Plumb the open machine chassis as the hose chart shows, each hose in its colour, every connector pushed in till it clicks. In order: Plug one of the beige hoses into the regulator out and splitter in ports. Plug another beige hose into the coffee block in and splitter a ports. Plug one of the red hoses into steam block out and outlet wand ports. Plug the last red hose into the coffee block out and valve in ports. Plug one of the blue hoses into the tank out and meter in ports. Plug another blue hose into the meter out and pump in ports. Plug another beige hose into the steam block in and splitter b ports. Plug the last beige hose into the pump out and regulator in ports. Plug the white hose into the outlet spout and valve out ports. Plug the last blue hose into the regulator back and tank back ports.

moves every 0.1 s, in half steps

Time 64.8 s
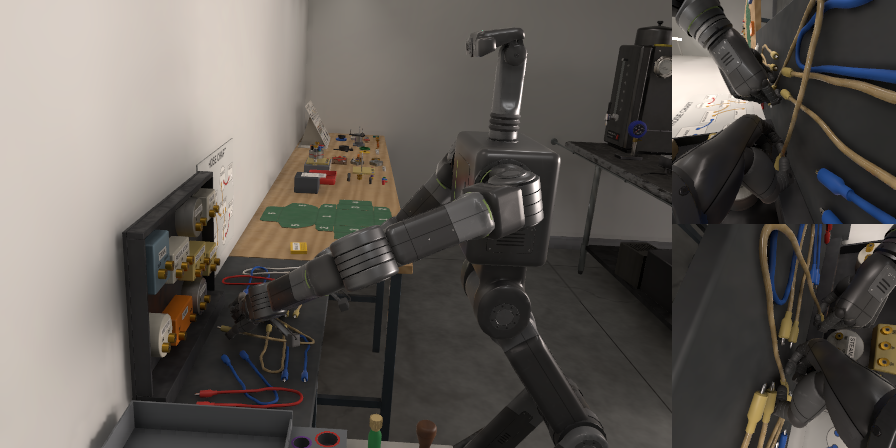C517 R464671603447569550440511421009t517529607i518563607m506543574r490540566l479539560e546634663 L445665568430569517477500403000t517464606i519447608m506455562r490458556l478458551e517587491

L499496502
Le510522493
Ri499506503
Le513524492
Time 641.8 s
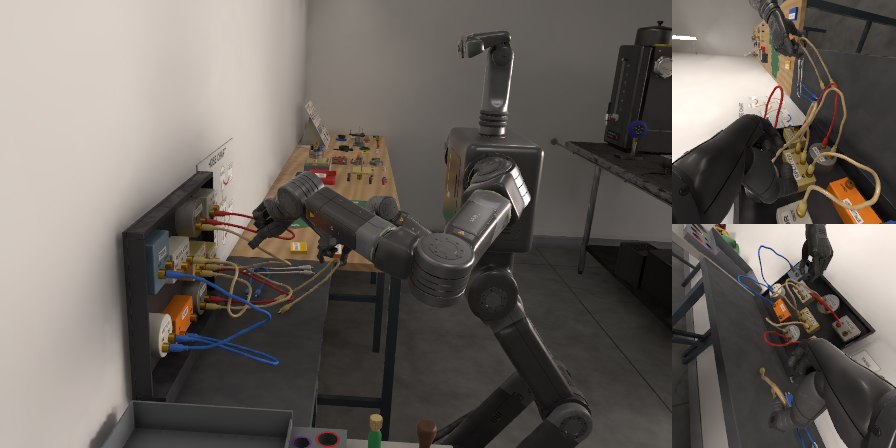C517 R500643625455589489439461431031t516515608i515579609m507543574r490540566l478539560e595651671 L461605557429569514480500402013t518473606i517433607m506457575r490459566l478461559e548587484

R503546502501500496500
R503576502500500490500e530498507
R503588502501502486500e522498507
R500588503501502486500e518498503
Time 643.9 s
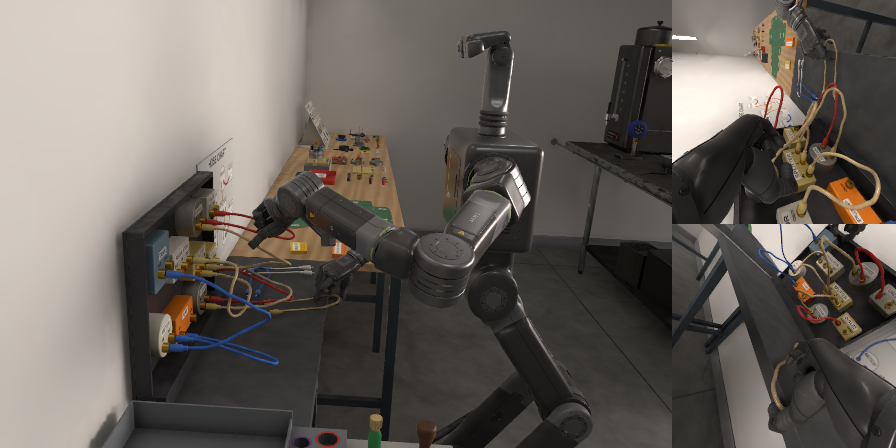C517 R501669625466594490434469432046t515505620i515589622m507543574r490540566l478539560e602650672 L461605557429569514480500402013t518473606i517433607m506457575r490459566l478461559e548587484

Rt501492507
Rt502495502i500504501
hold
hold
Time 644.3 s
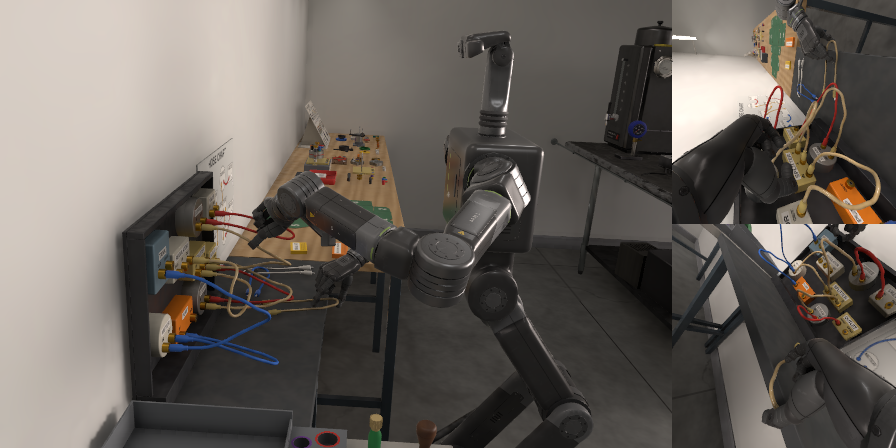C517 R501669625466594490434469432056t516499624i515595625m507543574r490540566l478539560e602650672 L461605557429569514480500402013t518473606i517433607m506457575r490459566l478461559e548587484

Rt498500500
R502492501t498500500
R503482502t499500500
R506468505500500503500
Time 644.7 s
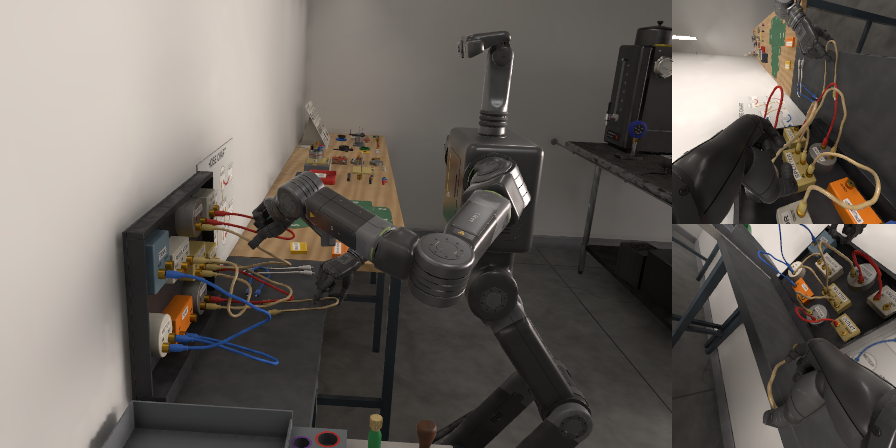C517 R501667625466594490434469432056t515498624i515595625m507543574r490540566l478539560e602650672 L461605557429569514480500402013t518473606i517433607m506457575r490459566l478461559e548587484

R508454506500500507500
R511440506500498510500e503500510
R511424506499496514500e499500512
R508422506499498514500e494500508
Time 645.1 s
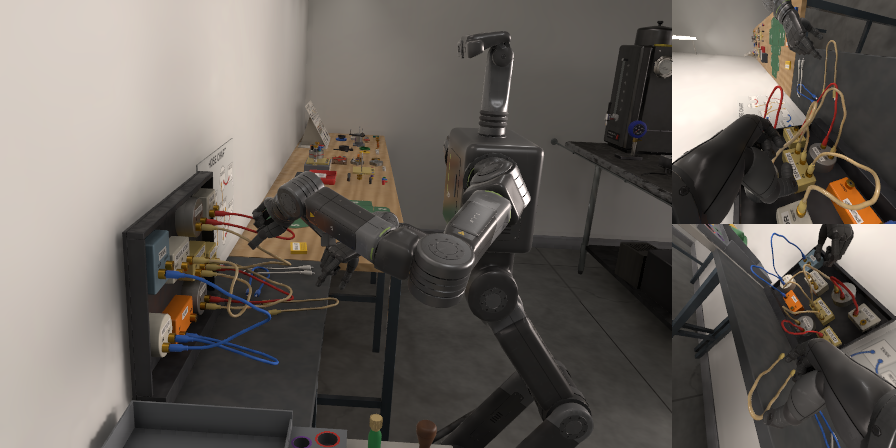C517 R503654626458590490438463431056t515498624i515595625m507543574r490540566l478539560e603650673 L461605557429569514480500402013t518473606i517433607m506457575r490459566l478461559e548587484

R505434504498498509500
R502458501
R499480502499500502500
hold
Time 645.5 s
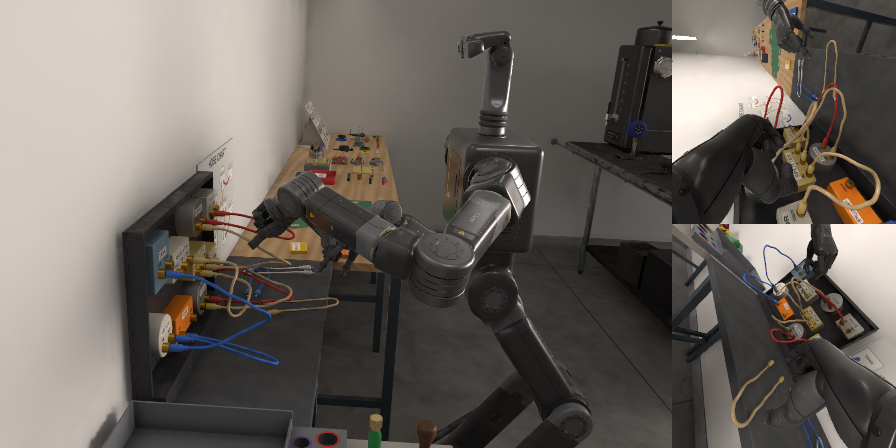C517 R503646626456589489439461431056t515498624i515595625m507543574r490540566l478539560e601650673 L461605557429569515480500402013t518473606i517433607m506457575r490459566l478461559e548587484

R500500503
hold
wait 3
R498498499500498500500
R499494492499494504500
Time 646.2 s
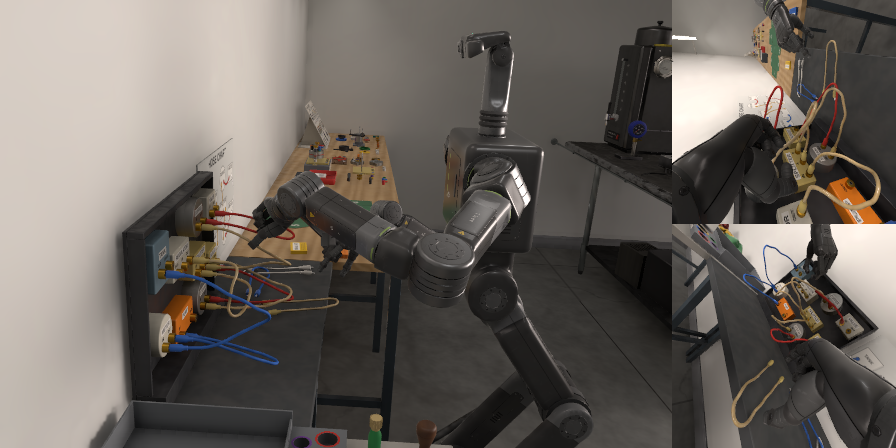C517 R503646626456589489439461431056t515498624i515595625m507543574r490540566l478539560e601650673 L461605557429569514480500402013t518473606i517433607m506457575r490459566l478461559e548587484

R499490484498490506500
R498486479496486509500
R497480473496480512500
R499476467494478515500e483500512
